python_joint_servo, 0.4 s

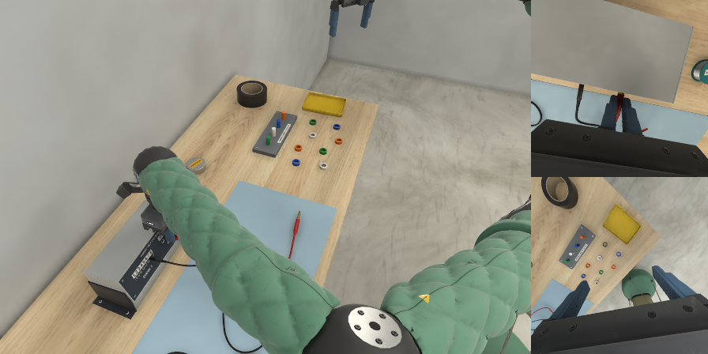R joints 117 11 -94 76 -65 97 -114, 793 126 340, 0 0 -100, 0 -100 0, 110. L joints 17 111 -29 98 107 -76 35, 548 814 94, 2 2 -100, 60 -80 0, 10. Torso joints 533. Camera -3 910 795, 60 -38 -70, -52 -85 1
right.servo_j([2.040, 0.199, -1.641, 1.330, -1.132, 1.699, -1.997])
right.gripper.move(0.110)
left.servo_j([0.303, 1.933, -0.507, 1.718, 1.871, -1.320, 0.615])
left.gripper.move(0.010)
torso.move(0.533)

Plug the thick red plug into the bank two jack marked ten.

right.servo_j([2.040, 0.197, -1.641, 1.326, -1.132, 1.700, -1.999])
left.servo_j([0.289, 1.915, -0.487, 1.697, 1.854, -1.319, 0.611])
left.gripper.move(0.000)
